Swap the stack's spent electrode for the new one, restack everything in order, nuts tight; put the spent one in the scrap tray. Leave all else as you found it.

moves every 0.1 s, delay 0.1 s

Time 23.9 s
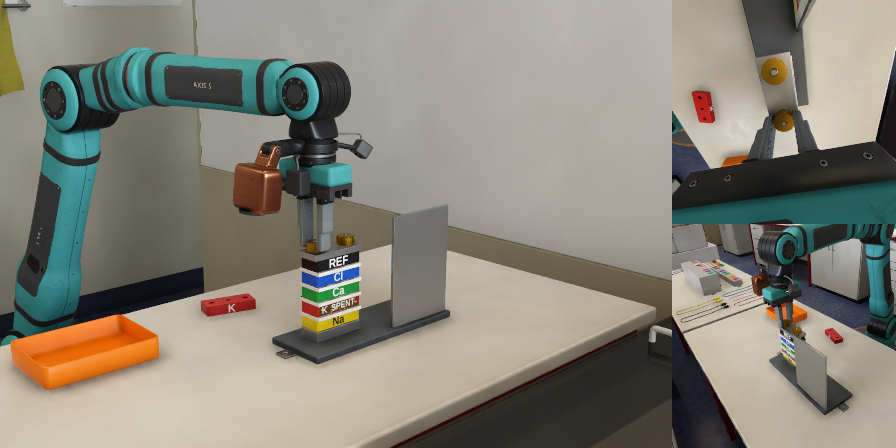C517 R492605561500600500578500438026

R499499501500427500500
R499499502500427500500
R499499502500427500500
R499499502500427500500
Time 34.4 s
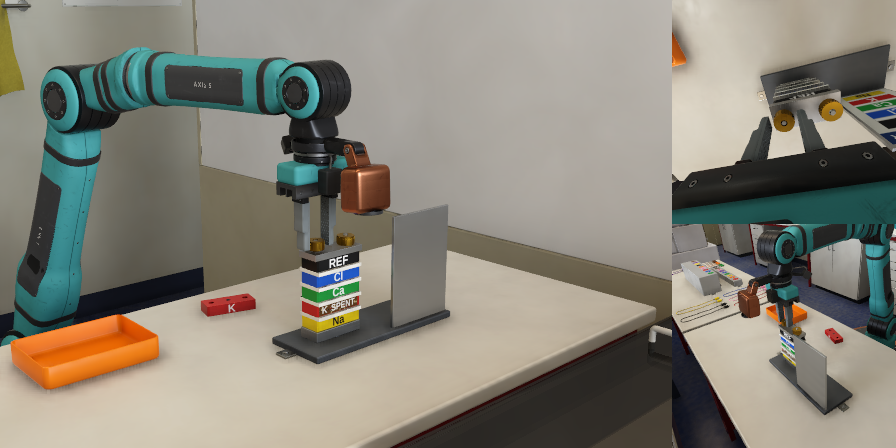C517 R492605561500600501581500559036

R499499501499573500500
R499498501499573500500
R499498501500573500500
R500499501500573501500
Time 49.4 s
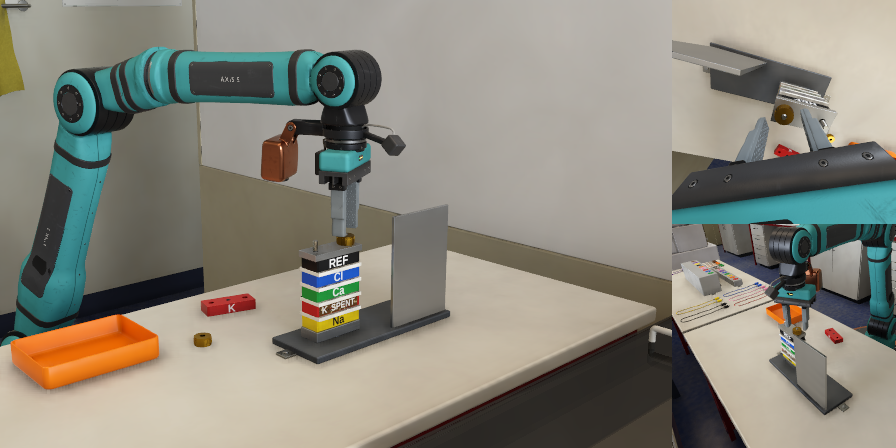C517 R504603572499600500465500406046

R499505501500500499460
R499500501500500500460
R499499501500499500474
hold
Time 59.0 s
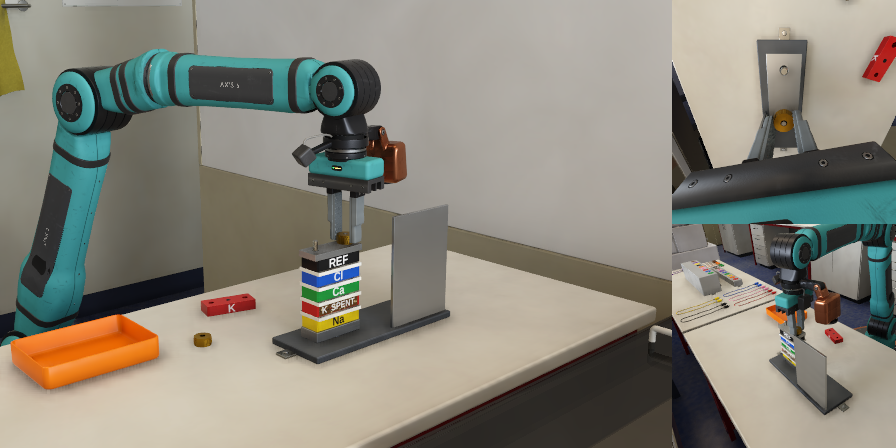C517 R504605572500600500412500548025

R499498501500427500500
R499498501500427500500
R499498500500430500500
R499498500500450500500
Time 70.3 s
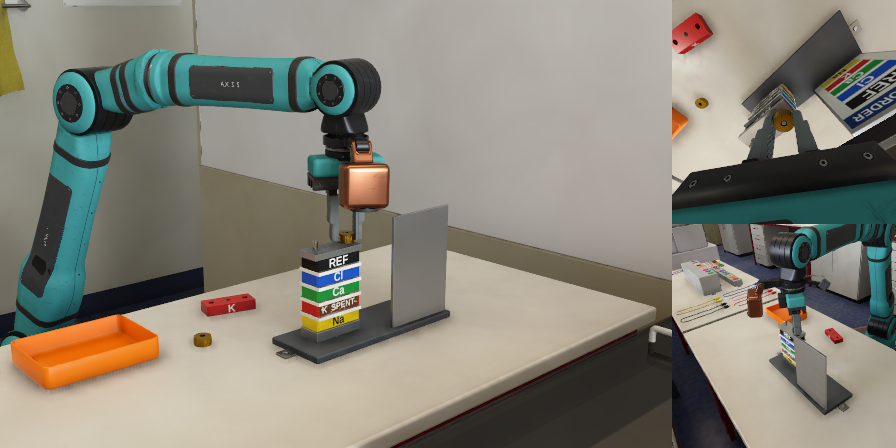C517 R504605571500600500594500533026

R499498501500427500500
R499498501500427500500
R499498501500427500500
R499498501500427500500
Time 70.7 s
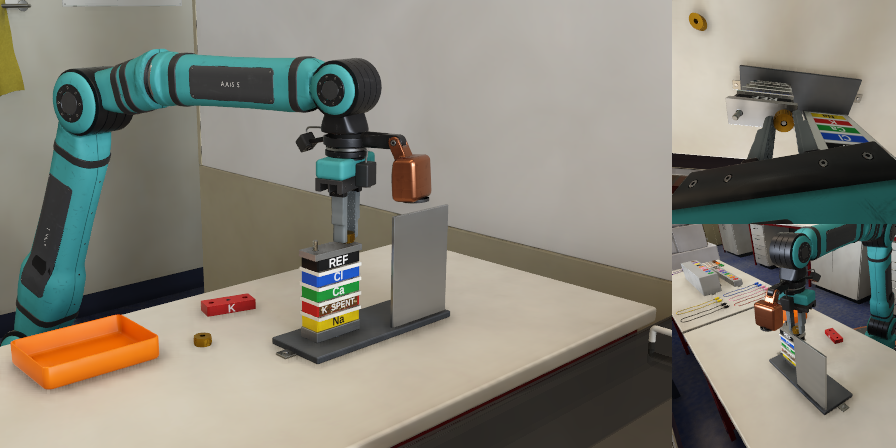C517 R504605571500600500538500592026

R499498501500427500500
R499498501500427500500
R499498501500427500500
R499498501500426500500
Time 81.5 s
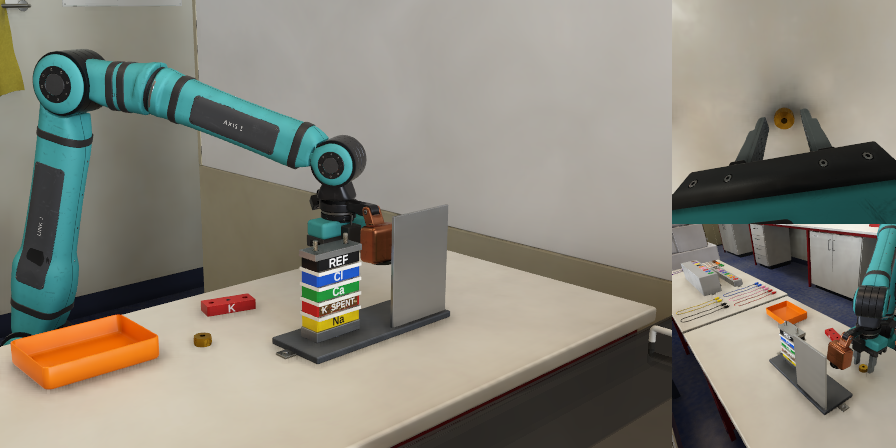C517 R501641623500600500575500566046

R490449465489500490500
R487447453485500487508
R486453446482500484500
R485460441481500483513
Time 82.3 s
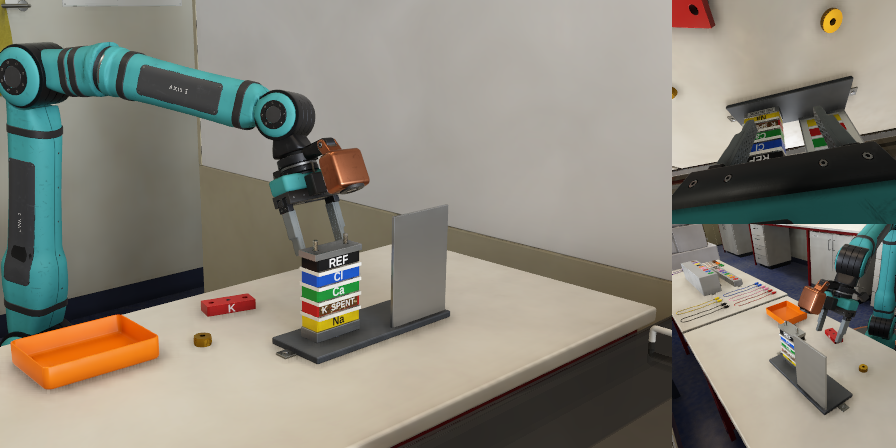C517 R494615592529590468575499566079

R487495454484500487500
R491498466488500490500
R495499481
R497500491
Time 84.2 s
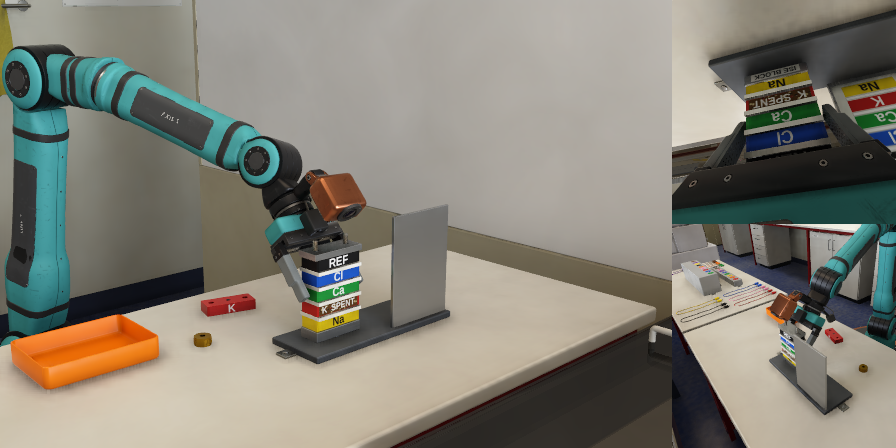C517 R499624565543577452574500567102

hold
hold
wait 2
R499499501500500500475
hold
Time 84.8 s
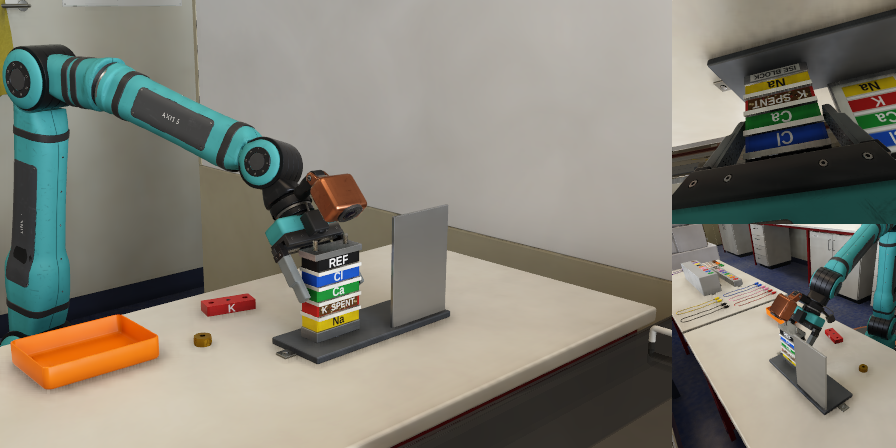C517 R499624565543577452574500567102

hold
hold
R499494501
R499485501
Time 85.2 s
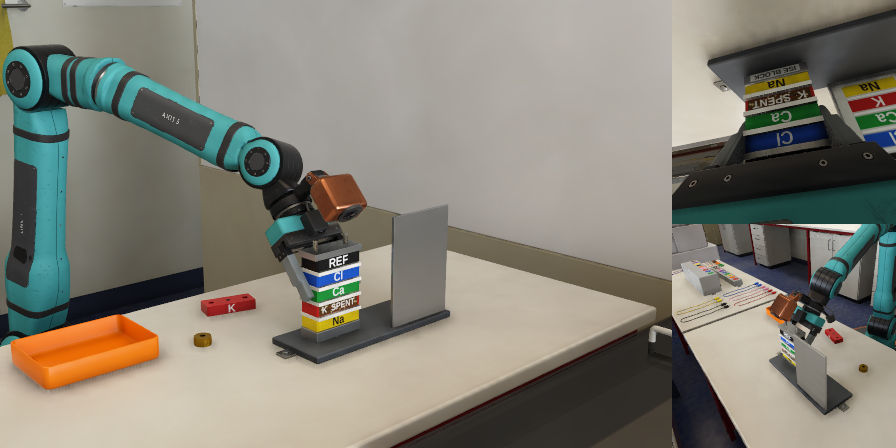C517 R499624565543577452574500567088

R499471501
R499457501
R499447501
R499442501
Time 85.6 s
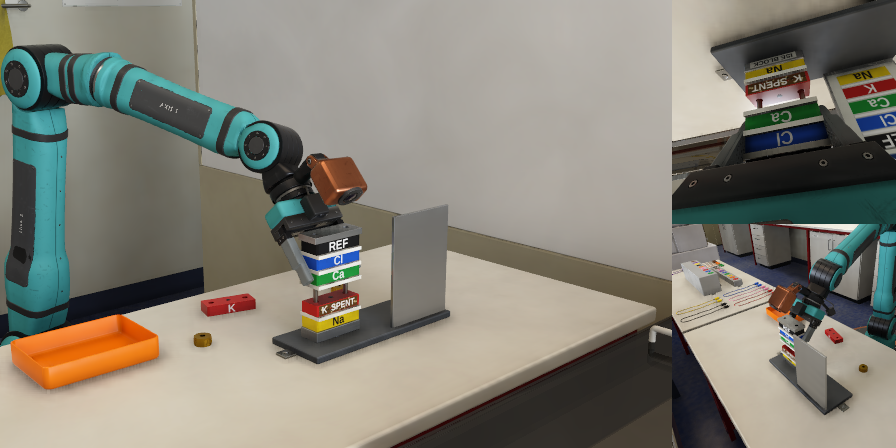C517 R499616565543577453574500567088

R499446501
R499454501
R499468501
hold
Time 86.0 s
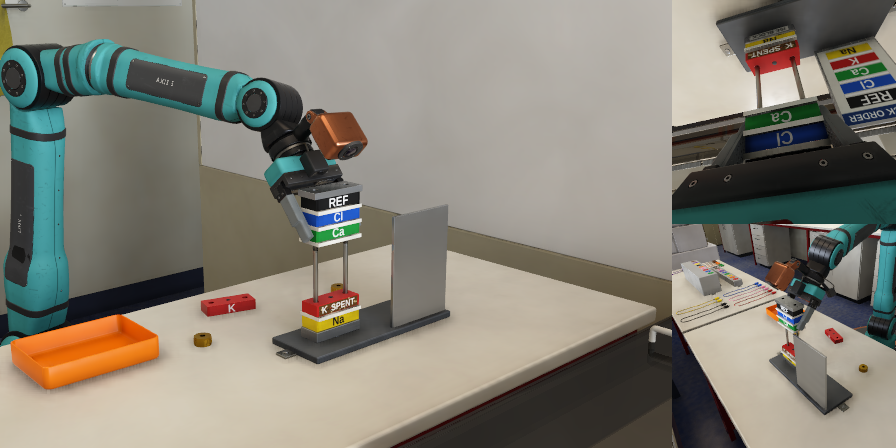C517 R499599565543577453574500567088

R499491501
hold
hold
R494495497
R488492492
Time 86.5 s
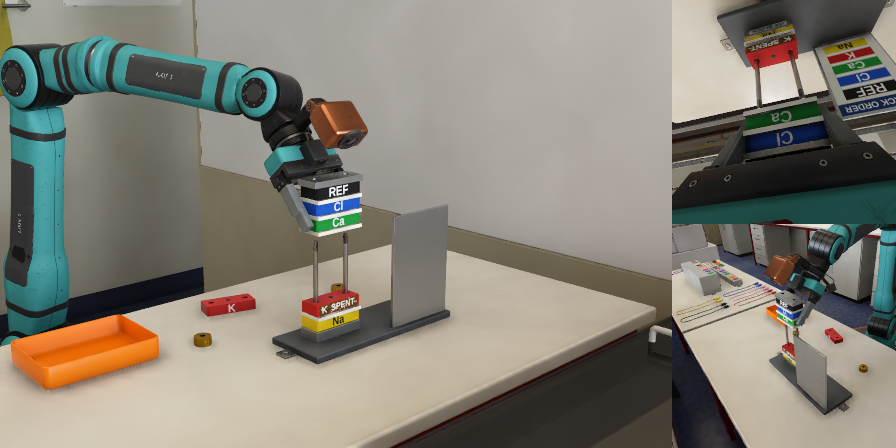C517 R499597565543577453574500567088

R475487483
R463485475
R452489467
R447498462
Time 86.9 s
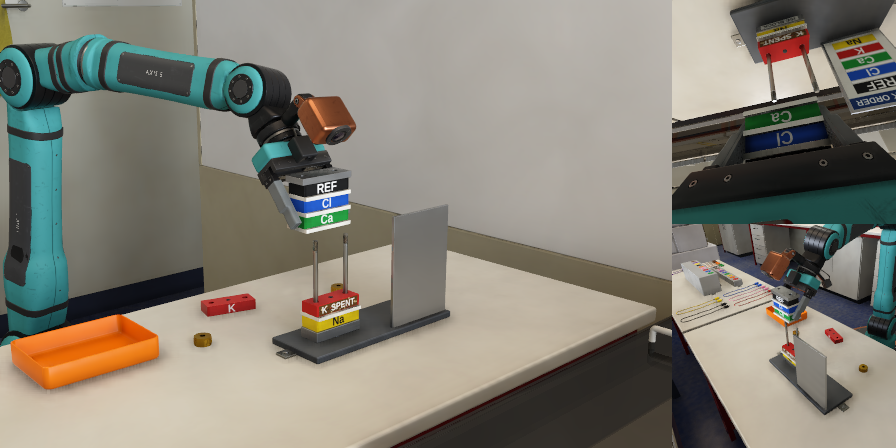C517 R493594561543577453574500567088

R447514462
R450529465499501500500
R457544470
R463553474
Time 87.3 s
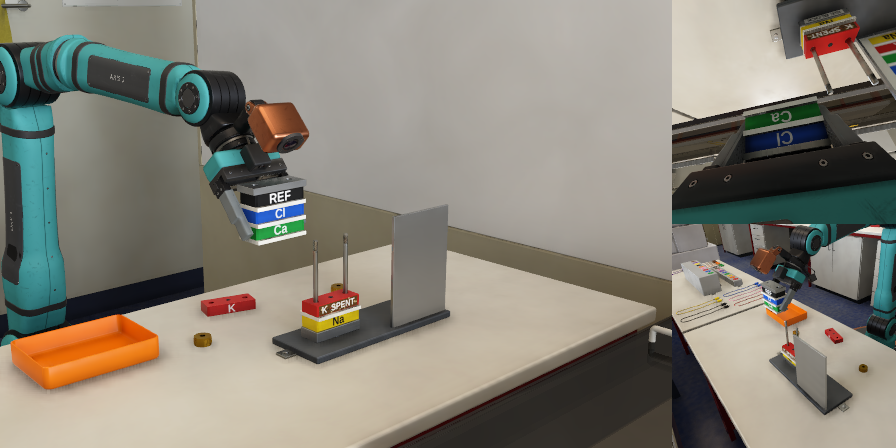C517 R476597548543577453574499567088

R467558478
R469560480
R473561483
R477561485
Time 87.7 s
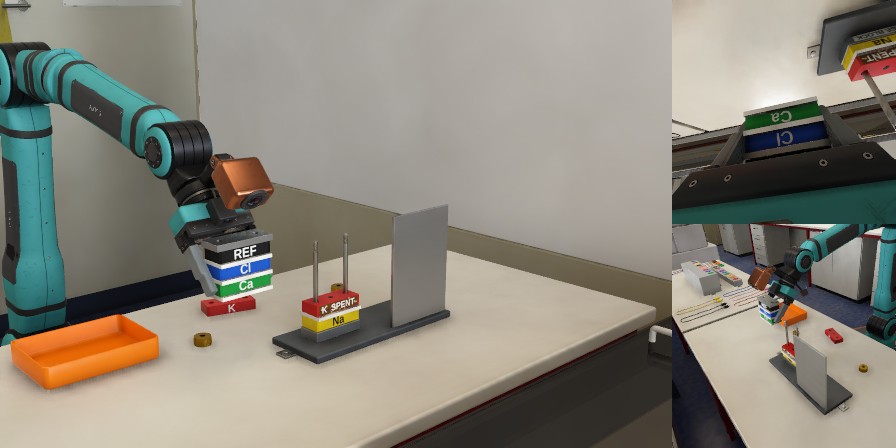C517 R465616540543576452575500567088

R484556490
R490548495
R495535499
R497525501
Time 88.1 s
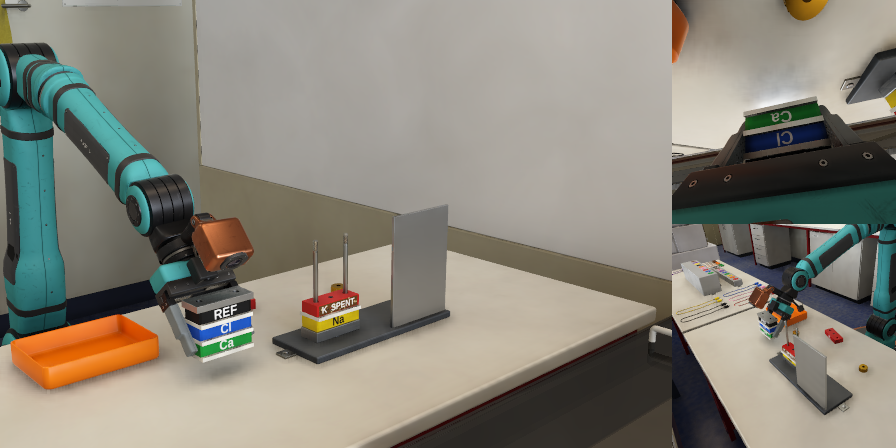C517 R459636535543577452575500567088

R499513501
R499506502
hold
hold
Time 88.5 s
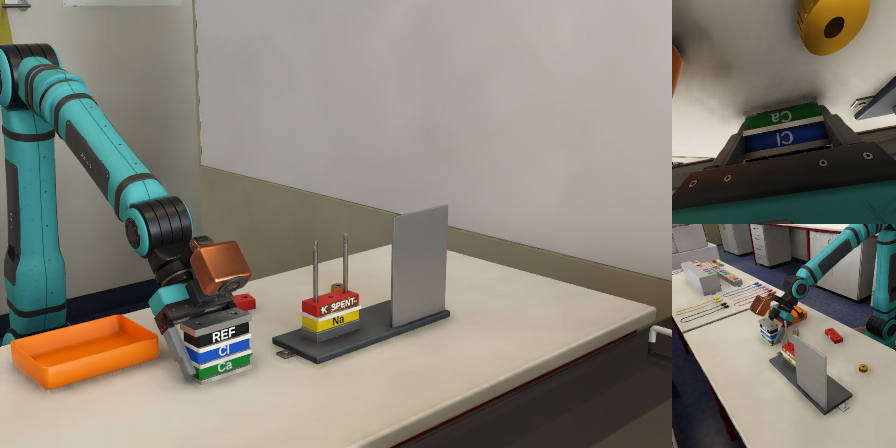C517 R458642535543576452575500567088

R500501501500500500522
hold
hold
hold
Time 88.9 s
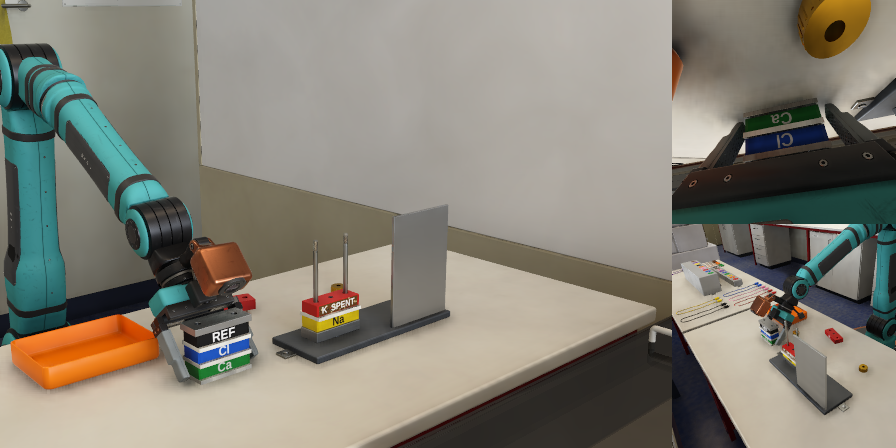C517 R458643535543577452575500567110

R499498502
R496494505
R490488511
R481478521
R474468531
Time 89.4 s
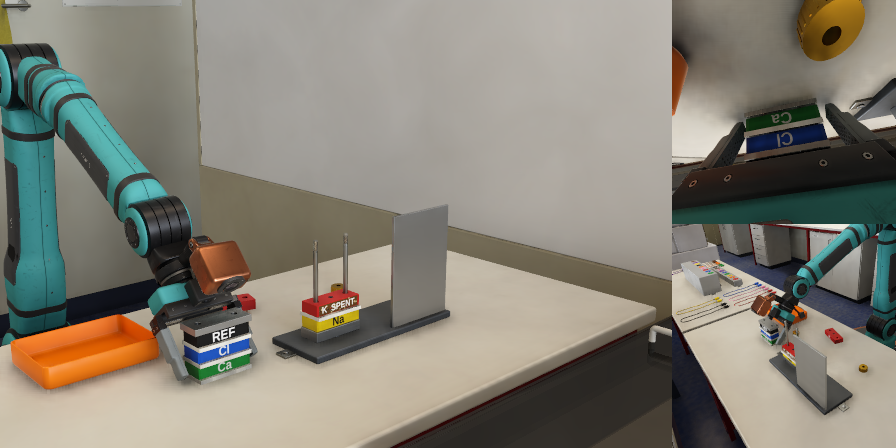C517 R458642537543577452575500567110

R475461541
R482458547
R502461549
R522466547
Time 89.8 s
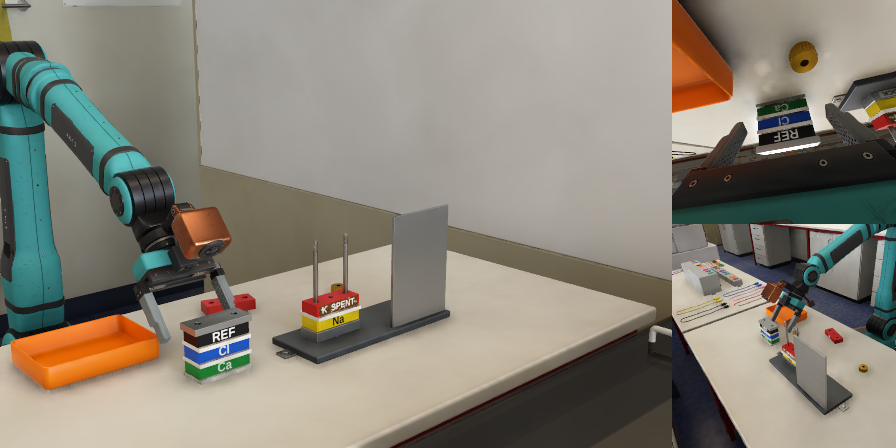C517 R450631548543576452575500567110

R541475542
R552481537
R558485534
R560487533
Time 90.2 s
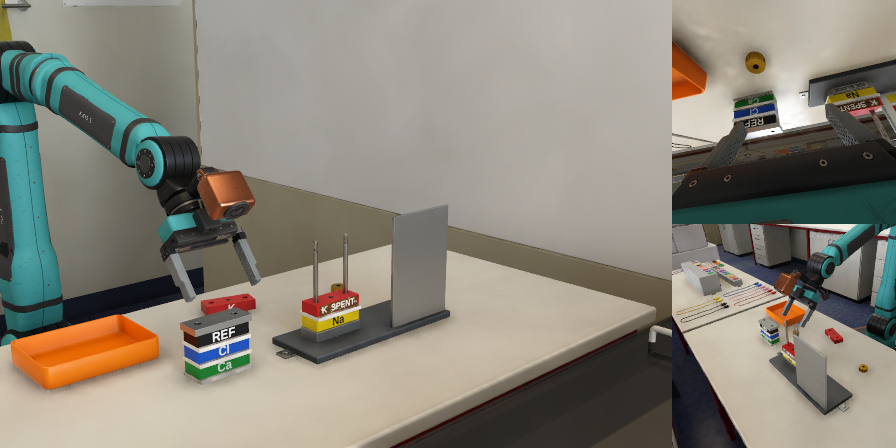C517 R460622562543576452575500566110

R561489531
R561492526500499499492
R557503512
R552513497
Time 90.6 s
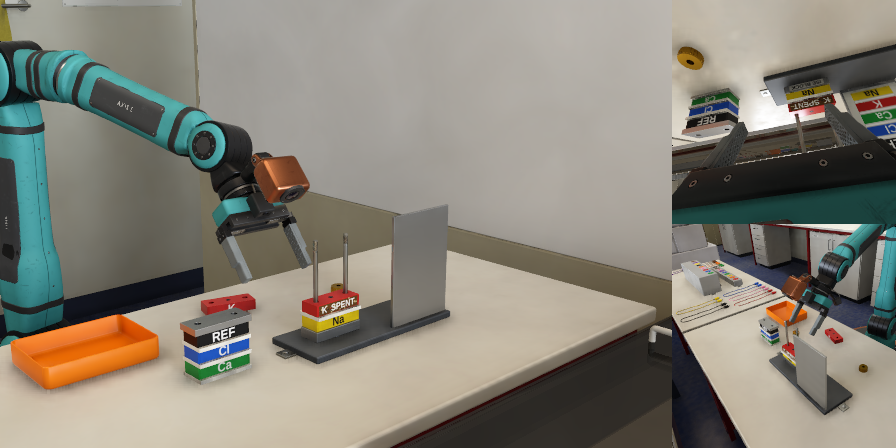C517 R480618572542577452575500566102

R541522484
R532524479
R521520480
R513514485500500500500
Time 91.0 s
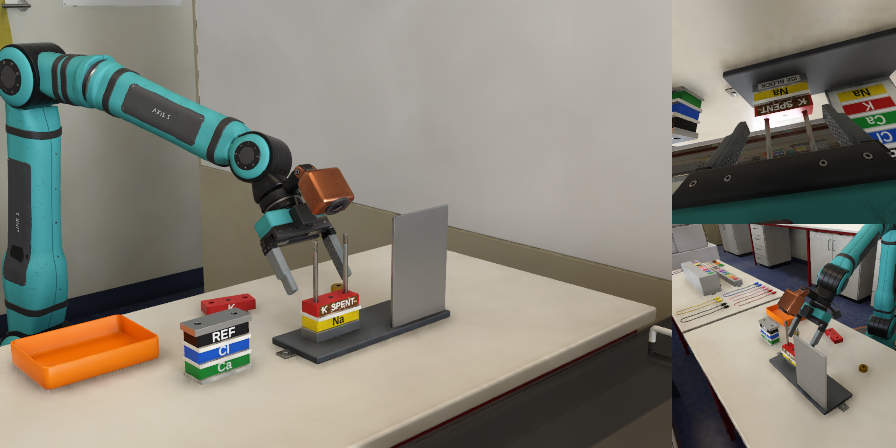C517 R496624569543577452574500567102

R507507491
hold
hold
hold
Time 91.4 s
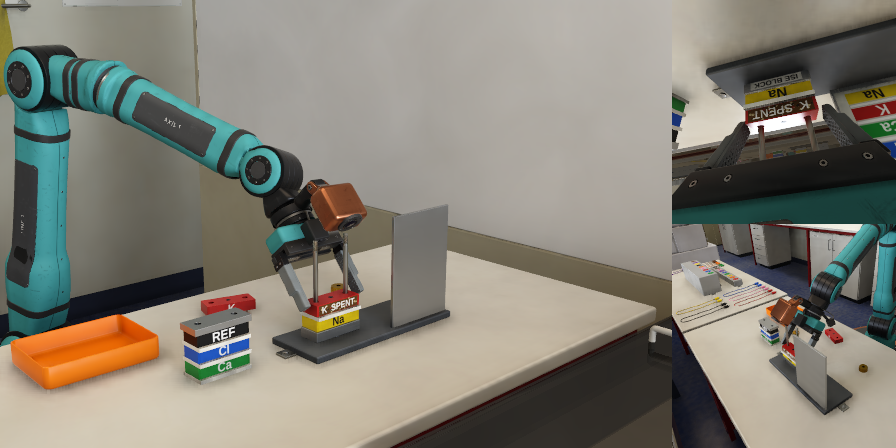C517 R499628565543577452574500567102

hold
R499499501500500500475
hold
hold
hold
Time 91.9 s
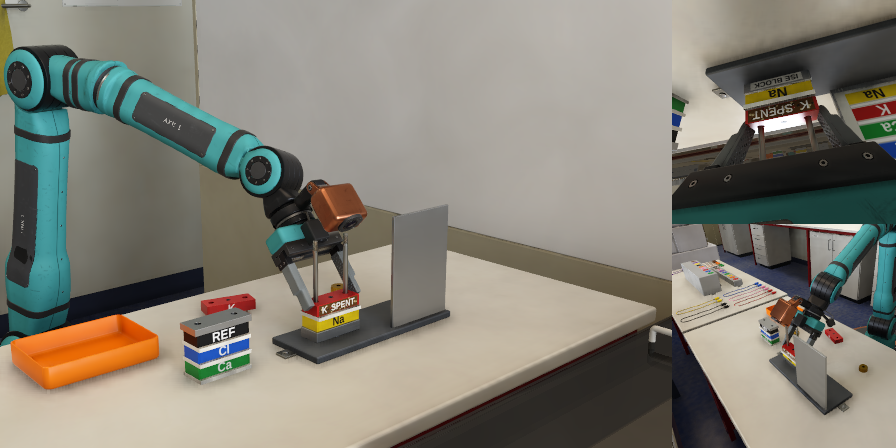C517 R499628565543577452574500567087

R499494501
R499486501
R499472501
R499457501
R499446500
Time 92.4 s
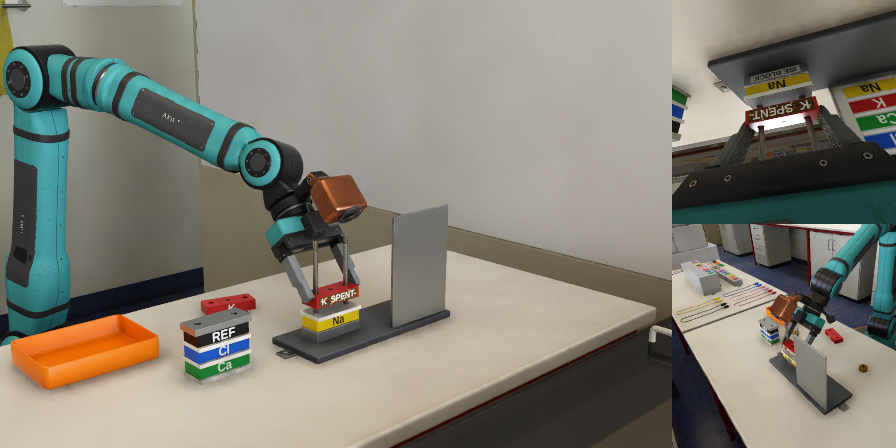C517 R499623565543577452574500567087

R500440500
R500439500
R500438501
R497438500
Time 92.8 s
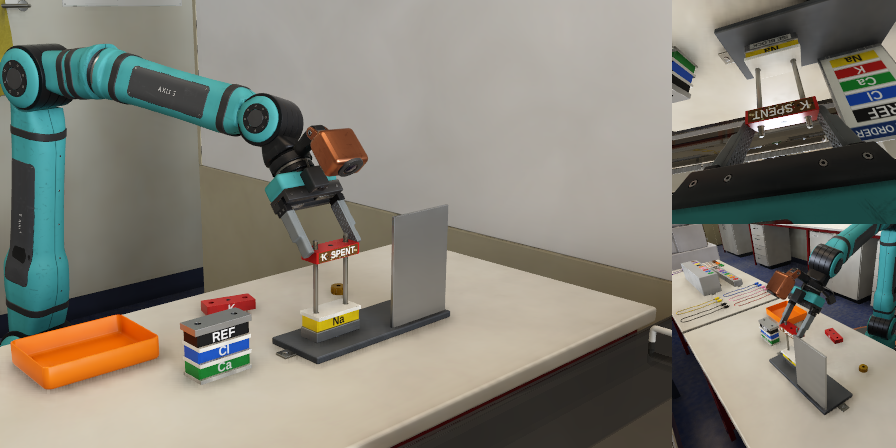C517 R499604565543577452574500567087

R493438499
R480447497
R464463493
R447482489
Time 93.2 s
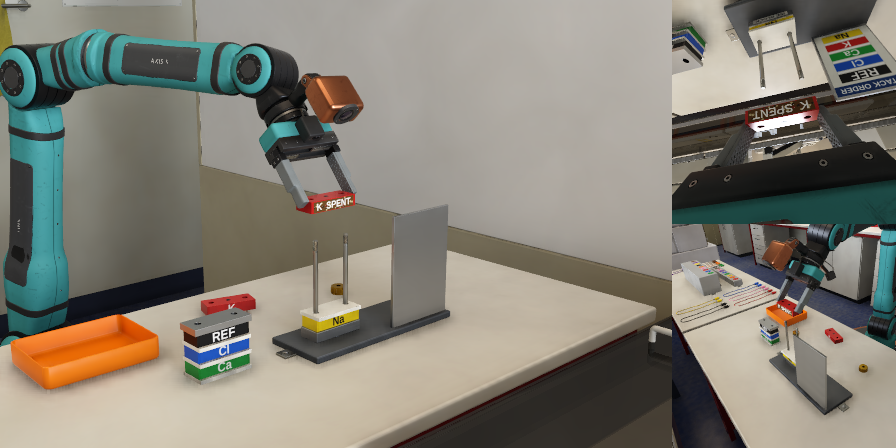C517 R496586565543577452574500567087

R436498486500501499500
R431507486
R429513486
R430517486500501501500
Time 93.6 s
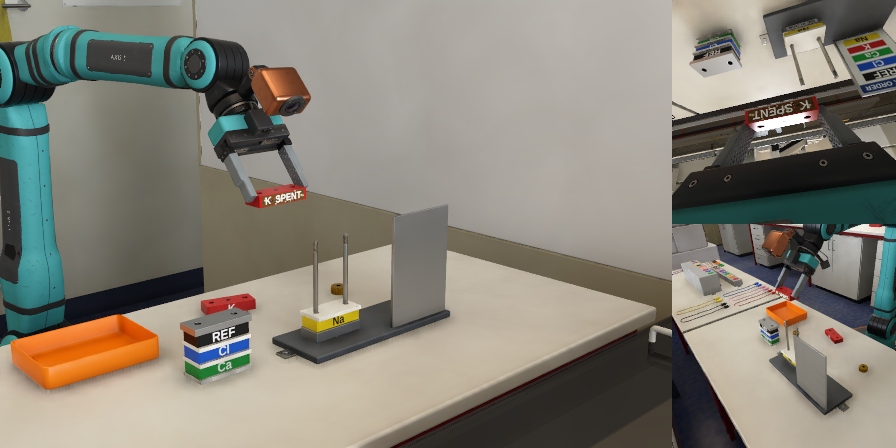C517 R476585560543576452575499567087

R430520485
R431523486
R432525486
R433527487
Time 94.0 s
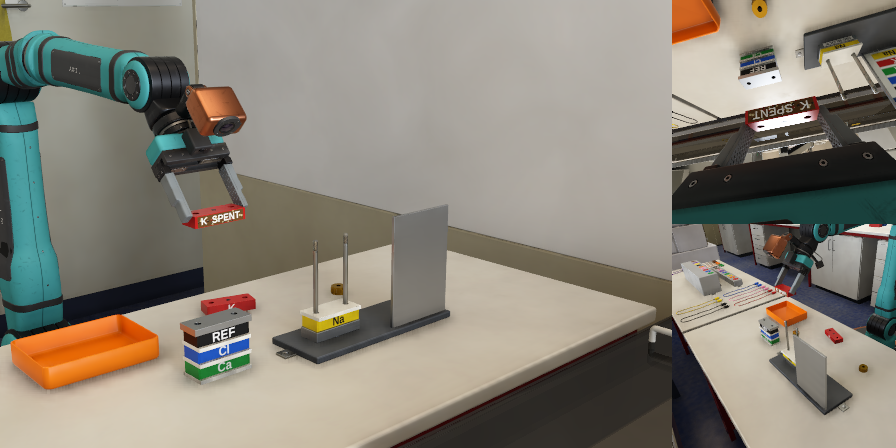C517 R453592555543577452575499566087

R434529487
R435532487500501500500
R436534487
R438536487
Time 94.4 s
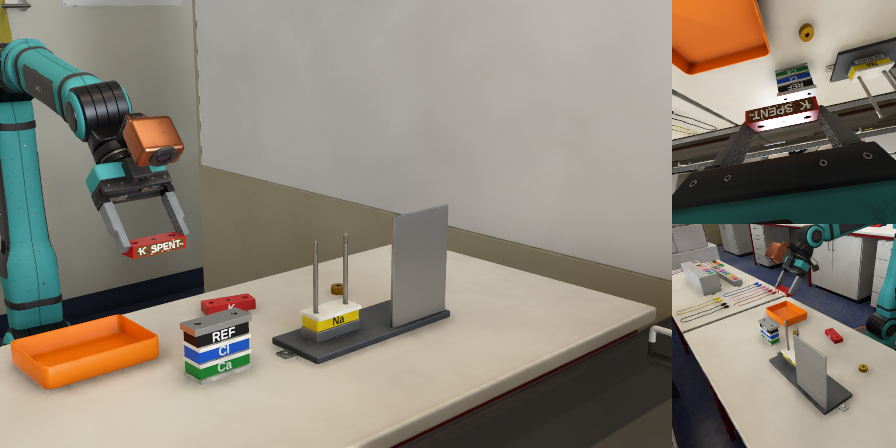C517 R432602550543576452575499566087

R439537487499501501500
R445539489
R457540492500501501500
R472534495
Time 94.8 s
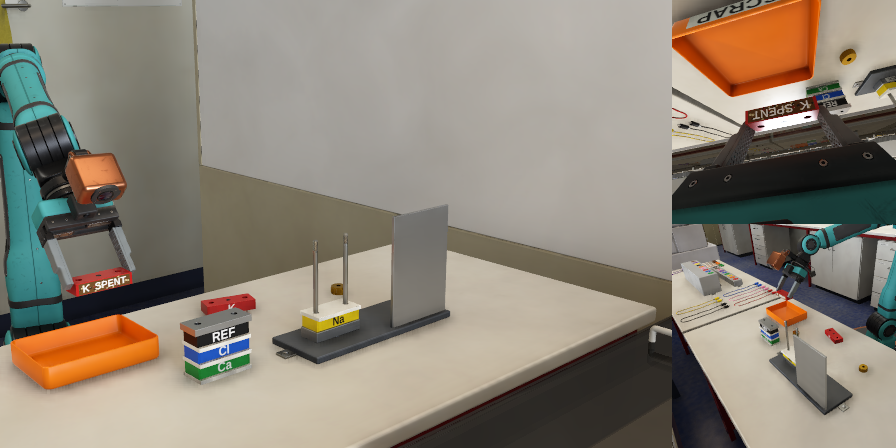C517 R412615546543576451576500566087

R486524498
R494512500
hold
hold
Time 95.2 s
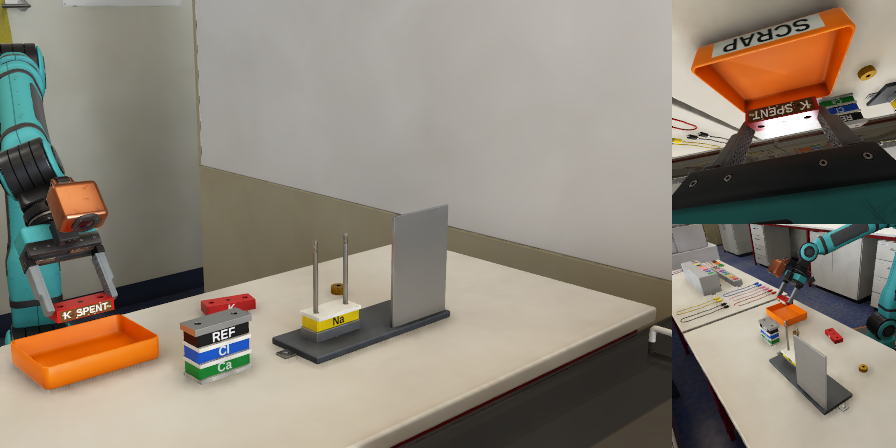C517 R407623545542577451576500565087

hold
R500508501
R500520501500499500500
R500536501
R499545501
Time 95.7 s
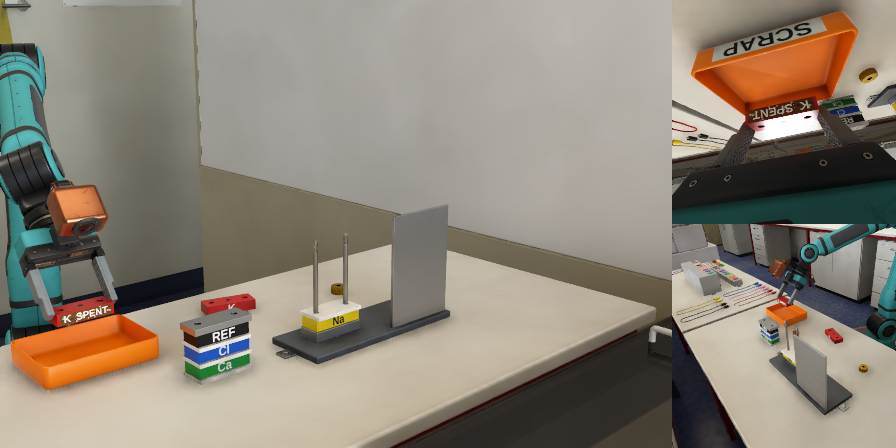C517 R407625545542577452576500565087

R499542501
R499531501
R499516501
hold
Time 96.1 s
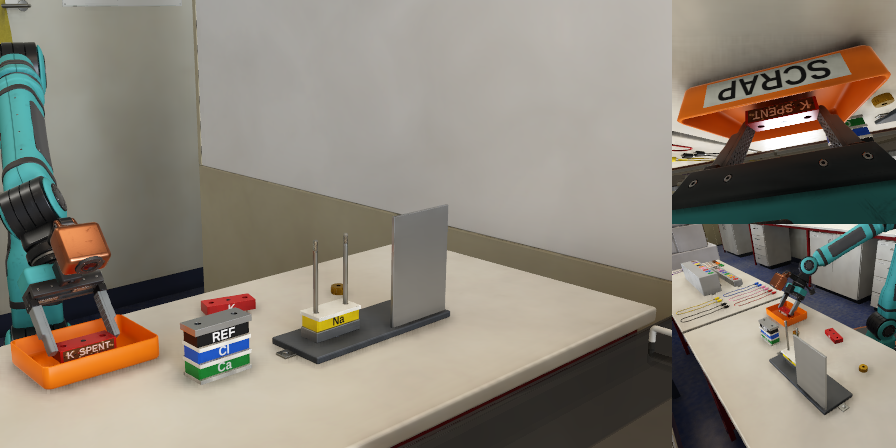C517 R407639545542577452575500566087

hold
hold
hold
R500500501500500500517
hold
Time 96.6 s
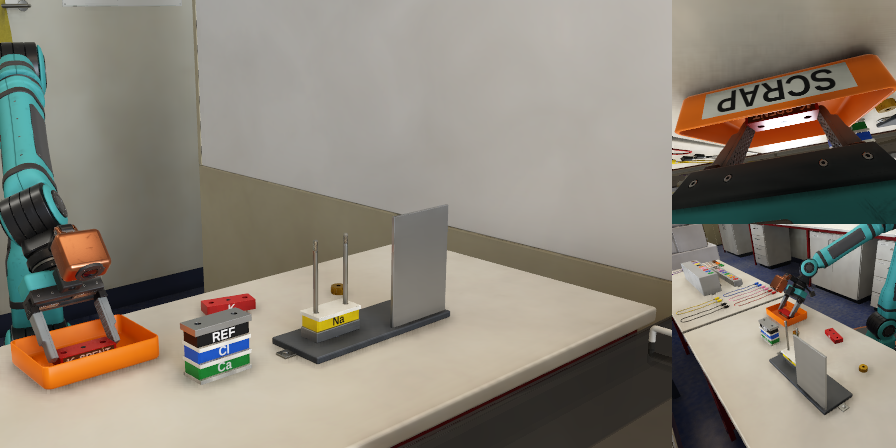C517 R407641545542577452575500566087

hold
hold
R499493501
R499485501
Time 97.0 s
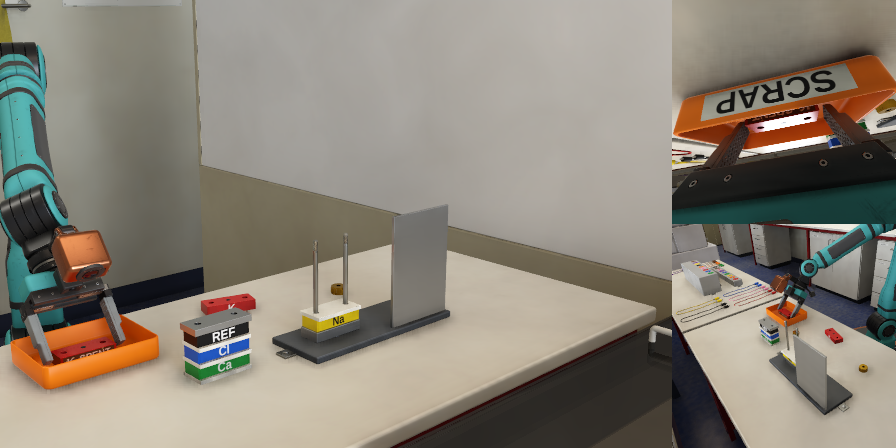C517 R407641545542577452575500566104

R500469502
R502452504
R508443512500501500500
R518445526500503500500
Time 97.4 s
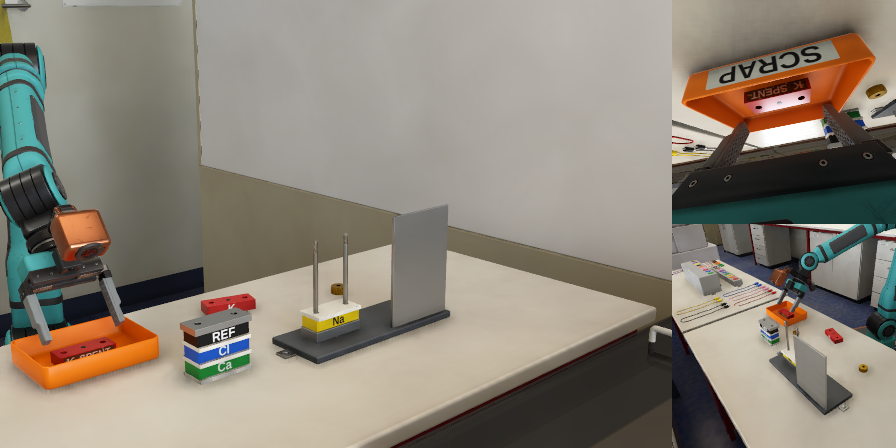C517 R408631546542577452575500566104

R529457540500505500500
R537470551499506499500
R542482557500507499500
R544490559500507499500
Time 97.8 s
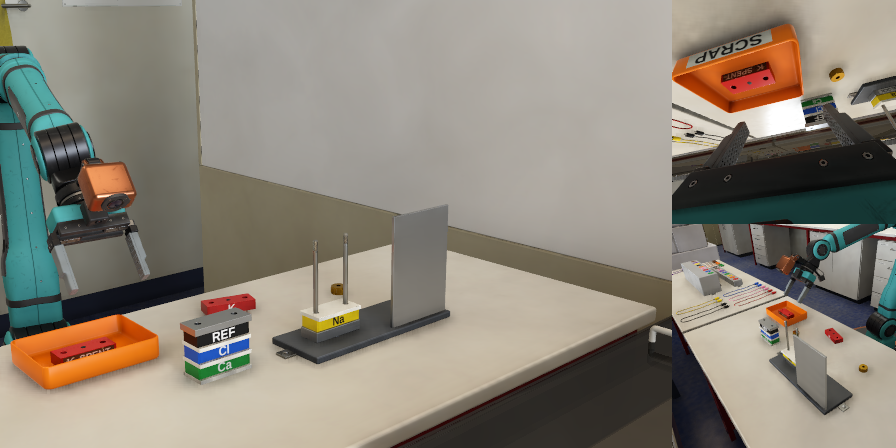C517 R417617558539577449579500561104

R544496560500507500500
R544502559500507500500
R544508559500506500506
R544514559500506499500
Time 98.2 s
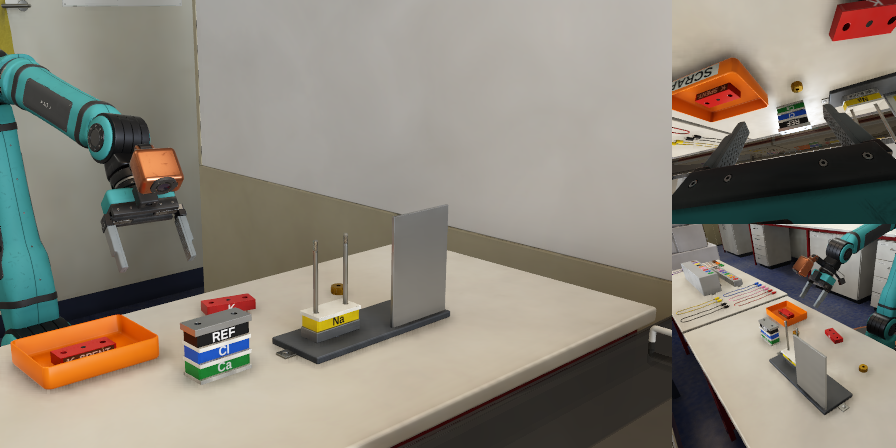C517 R432616577535577446584501554106

R543519558501506499500
R541522556501507499500
R536522549501506500500
R528519538501504500500
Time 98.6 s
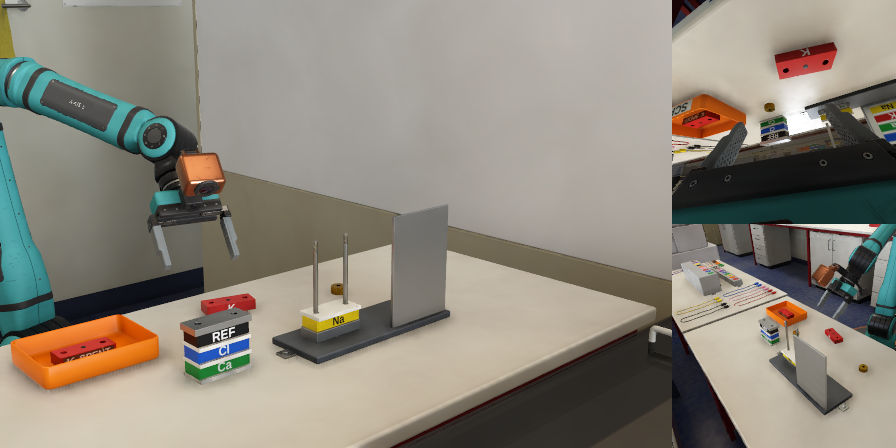C517 R446622596531576443588500548110

R517513525501502500500
R508507514
R503502506
R500500502500500500500
